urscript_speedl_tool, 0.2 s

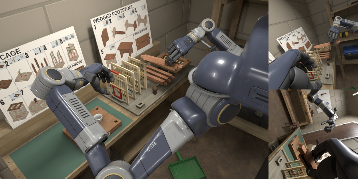R 139 525 884, -68 73 3, -42 -35 -84, 17, tips 15 31 124, 23 63 125, 6 63 125, -10 40 59, -21 38 54. L -116 441 601, 43 86 27, -19 38 -90, 35, tips 15 -22 124, 21 -72 126, 4 -72 126, -13 -72 122, -28 -74 109. Base. Camera 751, -3 61 79, 100 5 0

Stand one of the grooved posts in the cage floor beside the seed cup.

speedl(in_tool([0.048, 0.180, -0.033, -1.07, -0.08, -0.08]), a=5) # right
rq_move(252) # right
set_thumb([0.000, 0.000, 0.000]) # right
set_index([0.000, 0.000, 0.000]) # right
set_middle([0.000, 0.000, 0.000]) # right
set_ring([0.000, 0.000, 0.000]) # right
set_little([0.000, 0.000, 0.000]) # right
speedl(in_tool([0.116, -0.229, 0.040, -0.20, 0.62, 0.17]), a=5) # left
rq_move(163) # left
set_thumb([0.000, 0.000, 0.000]) # left
set_index([0.000, 0.000, 0.000]) # left
set_middle([0.000, 0.000, 0.000]) # left
set_ring([0.000, 0.000, 0.000]) # left
set_little([0.000, 0.000, 0.000]) # left
set_base([0.000, 0.000, 0.00])
